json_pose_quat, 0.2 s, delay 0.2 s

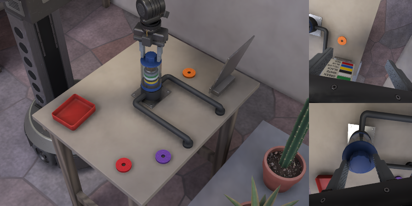R 614 -35 200, 0 0 -100, 96 29 0, 52. L 591 250 326, 0 0 -100, 0 100 0, 110. Base. Camera 1276 -863 1119, -41 53 -74, 79 62 0
{"right": {"position": [0.614, -0.035, 0.200], "rotation": [0.000, -0.598, -0.802, 0.000], "gripper": 0.052}, "left": {"position": [0.591, 0.250, 0.326], "rotation": [0.000, 0.000, -1.000, 0.000], "gripper": 0.110}, "base": [0.000, 0.000, 0.000]}

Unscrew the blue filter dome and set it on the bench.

{"right": {"position": [0.613, -0.034, 0.200], "rotation": [-0.001, -0.894, -0.448, 0.000]}, "left": {"position": [0.591, 0.251, 0.326]}}
